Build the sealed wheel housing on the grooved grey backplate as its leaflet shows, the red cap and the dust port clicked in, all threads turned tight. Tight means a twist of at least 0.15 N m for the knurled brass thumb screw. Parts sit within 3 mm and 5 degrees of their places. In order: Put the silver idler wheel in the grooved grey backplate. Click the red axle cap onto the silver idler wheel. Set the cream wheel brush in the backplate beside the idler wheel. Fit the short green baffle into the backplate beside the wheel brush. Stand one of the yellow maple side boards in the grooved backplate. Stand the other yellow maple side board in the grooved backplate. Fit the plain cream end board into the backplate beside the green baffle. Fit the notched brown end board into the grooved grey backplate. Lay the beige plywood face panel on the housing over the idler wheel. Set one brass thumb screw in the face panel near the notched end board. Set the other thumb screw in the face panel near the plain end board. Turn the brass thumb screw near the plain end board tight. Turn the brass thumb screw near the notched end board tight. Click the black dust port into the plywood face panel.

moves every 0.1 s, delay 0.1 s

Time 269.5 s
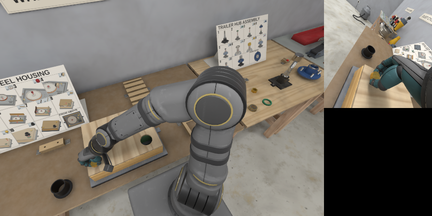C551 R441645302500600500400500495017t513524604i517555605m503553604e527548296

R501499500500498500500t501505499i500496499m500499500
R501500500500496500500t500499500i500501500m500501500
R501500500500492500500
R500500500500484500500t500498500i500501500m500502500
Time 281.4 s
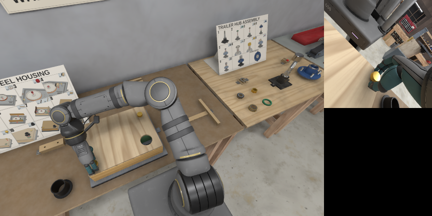C551 R441646302500600500549500413030t513518604i518560605m504560605e504582330

R501498500501431500500
R501498500501449499500i500501500
R501498500500470499500
hold
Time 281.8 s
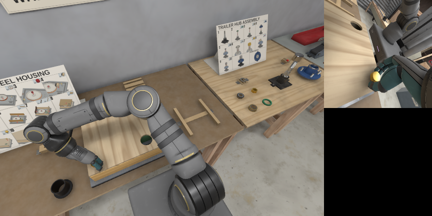C551 R441646302500600500593500463030t513518604i518560605m504560605e492585324

R501499500500496500500
hold
hold
hold
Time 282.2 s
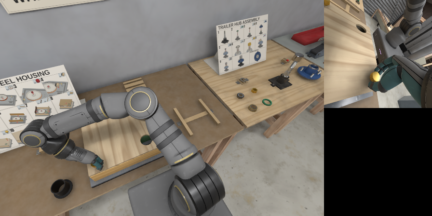C551 R441646302500600500595500470030t513518604i518561605m504560605e491585323

hold
R501499501500501500500t500504500i500496500m500495500
R501499501500503500500
R501499501500504500500t500504500i500496500m500495500
R500499501500506500500t500503500i500496500m500496500
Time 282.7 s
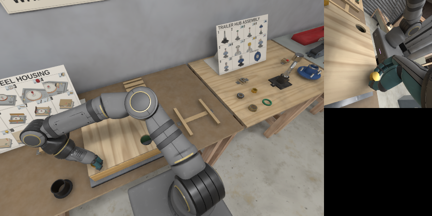C551 R442646302500600500595500468024t513520604i518558605m504556605e491585323

R500499500500511500500t500499500i500496500
R501500500500520501500t501503500i500498500m500499500e508502507
R501500500500536501500t501512497i499494498m500497498
R501500501500551501500t502519494i499489496m500495497
